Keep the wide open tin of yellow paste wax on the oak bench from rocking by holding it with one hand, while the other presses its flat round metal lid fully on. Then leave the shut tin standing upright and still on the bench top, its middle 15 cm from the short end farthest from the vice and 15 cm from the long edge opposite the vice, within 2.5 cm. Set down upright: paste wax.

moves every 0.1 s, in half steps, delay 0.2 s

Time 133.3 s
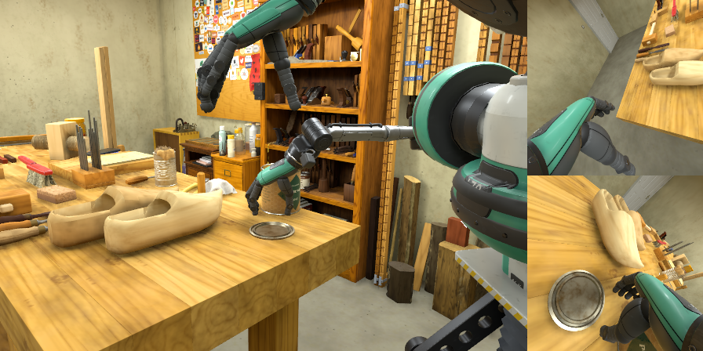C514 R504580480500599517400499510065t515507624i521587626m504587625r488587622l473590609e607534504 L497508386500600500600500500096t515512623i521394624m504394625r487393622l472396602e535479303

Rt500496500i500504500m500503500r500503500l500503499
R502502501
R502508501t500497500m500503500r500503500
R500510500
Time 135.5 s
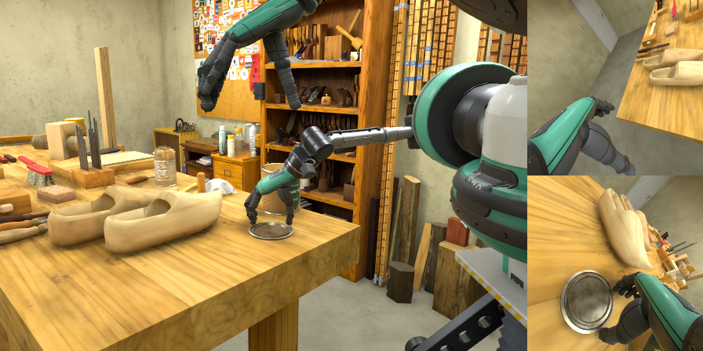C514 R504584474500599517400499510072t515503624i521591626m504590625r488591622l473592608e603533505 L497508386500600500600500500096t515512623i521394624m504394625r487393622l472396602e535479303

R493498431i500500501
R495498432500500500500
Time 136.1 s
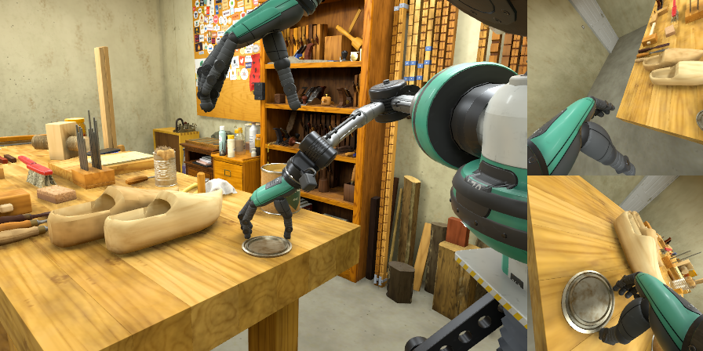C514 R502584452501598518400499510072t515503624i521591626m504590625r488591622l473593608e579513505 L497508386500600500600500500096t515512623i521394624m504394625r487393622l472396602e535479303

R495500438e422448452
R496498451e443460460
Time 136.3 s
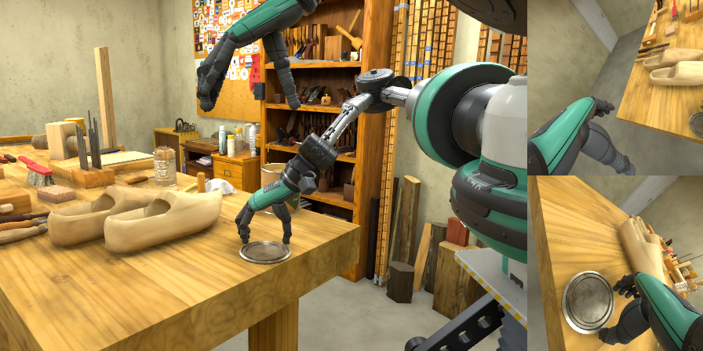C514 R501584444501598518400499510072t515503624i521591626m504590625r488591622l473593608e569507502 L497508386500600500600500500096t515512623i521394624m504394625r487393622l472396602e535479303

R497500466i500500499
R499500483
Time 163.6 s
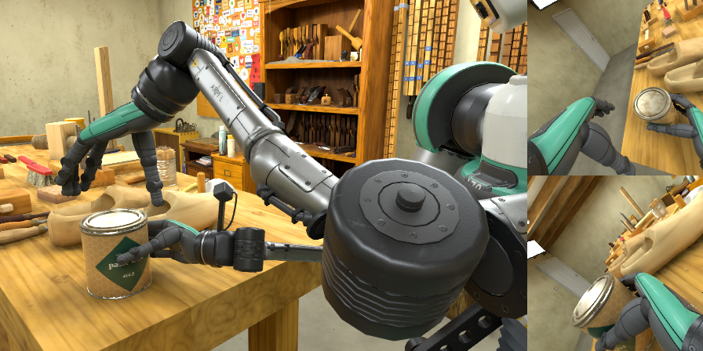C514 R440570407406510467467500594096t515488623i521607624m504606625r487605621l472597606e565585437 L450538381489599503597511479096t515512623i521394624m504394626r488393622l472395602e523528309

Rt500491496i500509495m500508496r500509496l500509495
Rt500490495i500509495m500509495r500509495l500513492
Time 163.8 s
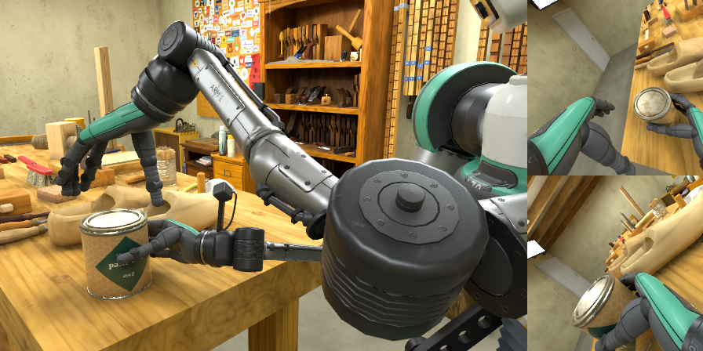C514 R440570407406510467467500594096t515487622i521608623m504607625r487607621l472599605e565585437 L450538381489599503597511479096t515512623i521394624m504394626r488393622l472395602e523528309

Rt500493496i500506497
Ri500501499l500508494
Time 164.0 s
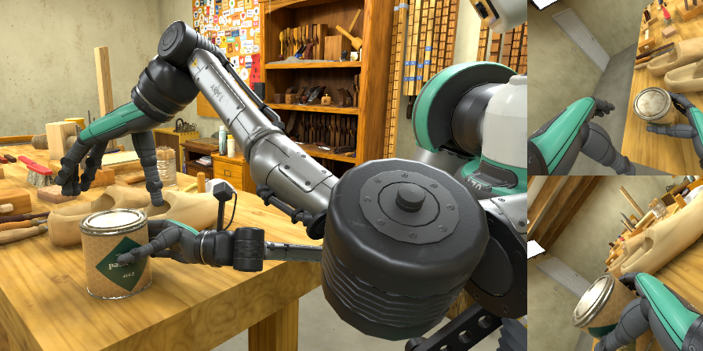C514 R440570407406510467467500594096t515482620i521613620m504611623r487612619l472602603e565585437 L450538381489599503597511479096t515512623i521394624m504394626r488393622l472395602e523528309

Rt501499499m500501499l500504497
Rt500500499l500503497
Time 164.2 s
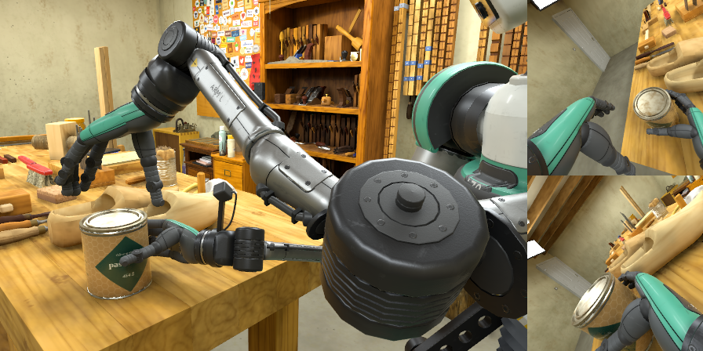C514 R440570407406510467467500594096t515477618i521616618m504616620r487616616l472610598e565585437 L450538381489599503597511479096t515512623i521394624m504394626r488393622l472395602e523528309

R513498504
R534496512t500501500
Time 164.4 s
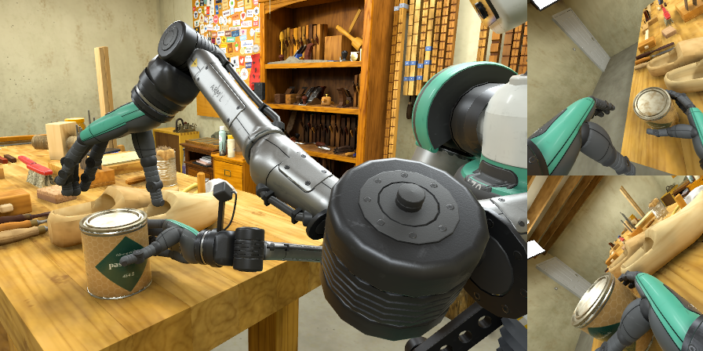C514 R440570407406510467467500594096t515477617i521616618m504616620r487617616l472611597e565585437 L450538381489599503597511479096t515512623i521394624m504394626r488393622l472395602e523528309

R551494519t498495497i500506495m500506495r500506495l500504496
R556490523t500489493i500512491m500511491r501507494l498509492e542512535
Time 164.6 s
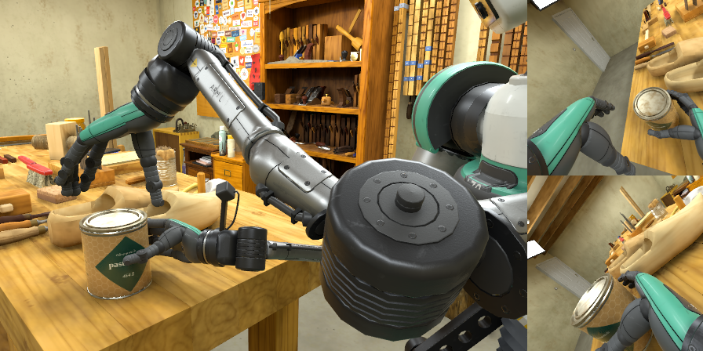C514 R442570407406510467467500594096t515477617i521616618m504616620r487617616l473611597e566585437 L450538381489599503597511479096t515512623i521394624m504394626r488393622l472395602e523528309

R558484523t498487490i500513490m500513490r500512490l497513487e537506546
R558478521t501491492i500509493m500509493e538504540
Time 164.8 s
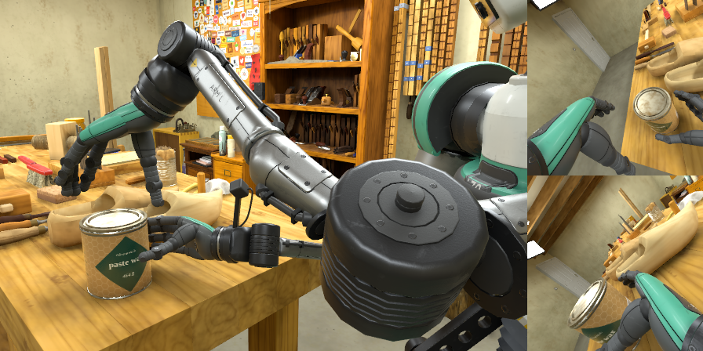C514 R448569410406510467467500594096t514475616i521618616m504619617r487620613l473612597e571587439 L450538381489599503597511479096t515512623i521394624m504394626r488393622l472395602e523528309

R560472522r500507495e543504531
R562468522l499504495e544502529
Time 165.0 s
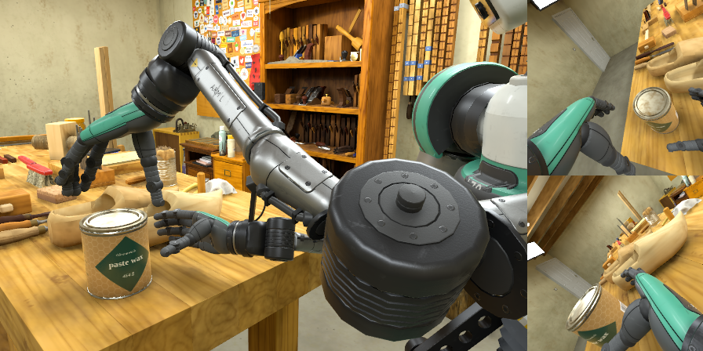C514 R453567412406510467467500594096t514468611i521626610m504626612r488624610l472618591e575588444 L450538381489599503597511479096t515512623i521394624m504394626r488393622l472395602e523528309

R549472516r500501499
R522486509
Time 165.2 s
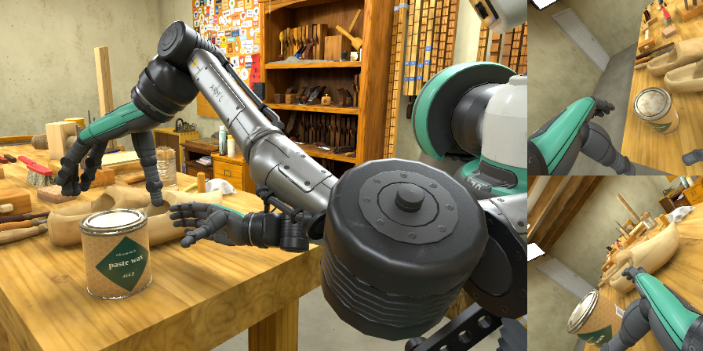C514 R461564414406511467467500594096t515464607i521630607m504630609r488630605l470622587e580588448 L450538381489599503597511479096t515512623i521394624m504394626r488393622l472395602e523528309

hold
R498500499
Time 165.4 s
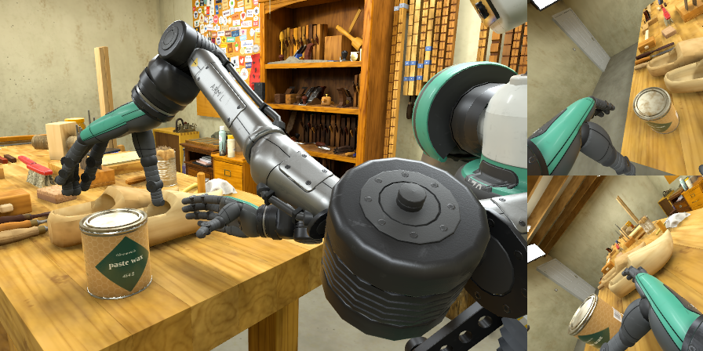C514 R466561416406510467467500594096t515464607i521630607m504630608r488631605l470624584e584588450 L450538381489599503597511479096t515512623i521394624m504394626r488393622l472395602e523528309

hold
hold
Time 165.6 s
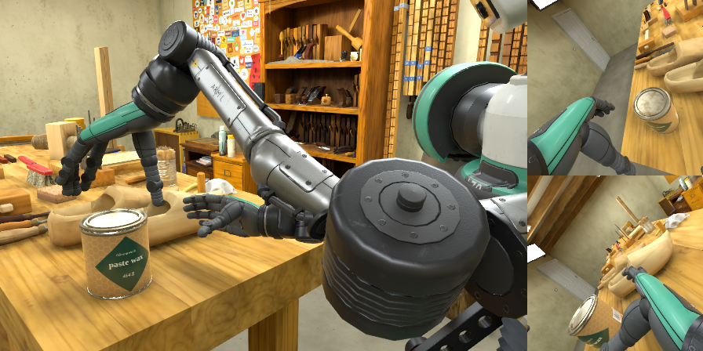C514 R466561416406510467467500594096t515464607i521630607m504630608r488631604l470625584e584588451 L450538381489599503597511479096t515512623i521394624m504394626r488393622l472395602e523528309

hold
R502498501
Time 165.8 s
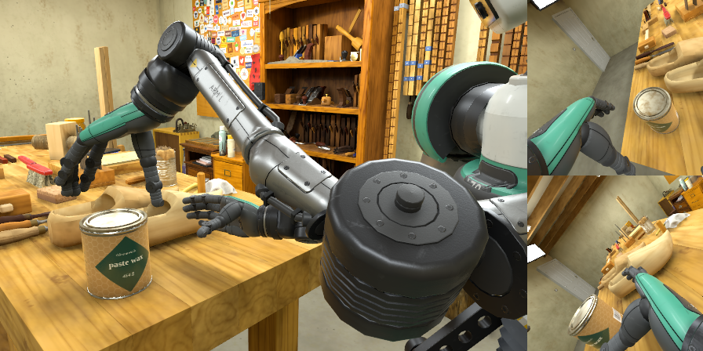C514 R465561416406510467467500594096t515464607i521630607m504630608r488631604l470625584e584588451 L450538381489599503597511479096t515512623i521394624m504394626r488393622l472395602e523528309

hold
R500498500
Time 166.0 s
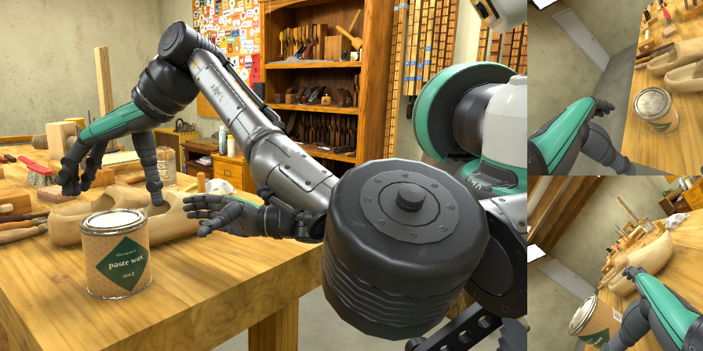C514 R466561416406510467467500594096t515464607i521630607m504630608r488631604l470625584e584588451 L450538381489599503597511479096t515512623i521394624m504394626r488393622l472395602e523528309

hold
hold
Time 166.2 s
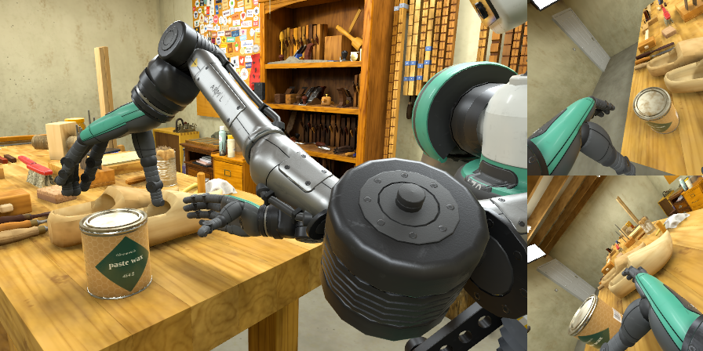C514 R466561416406510467467500594096t515464607i521630607m504630608r488631604l470625584e584588451 L450538381489599503597511479096t515512623i521394624m504394626r488393622l472395602e523528309

hold
hold
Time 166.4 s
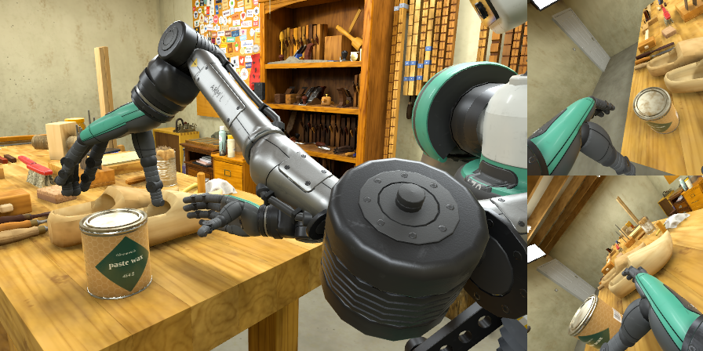C514 R466561416406510467467500594096t515464607i521630607m504630608r488631604l470625584e584588451 L450538381489599503597511479096t515512623i521394624m504394626r488393622l472395602e523528309

done
